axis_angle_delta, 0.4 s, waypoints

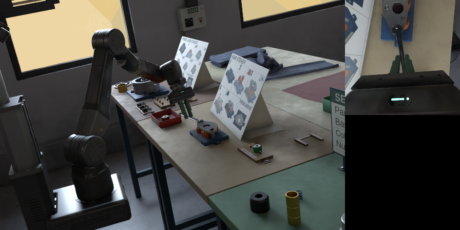R 529 225 64, 9 -44 -90, -97 -23 2, 14. Base. Camera 116 -1507 697, 18 93 -33, 95 -25 -17

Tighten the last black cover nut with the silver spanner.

position: 2.6 0.5 0.0; rotation: 0.05 -0.09 -0.99 13.6; gripper: 0.0
base: 0.0 0.0 0.0
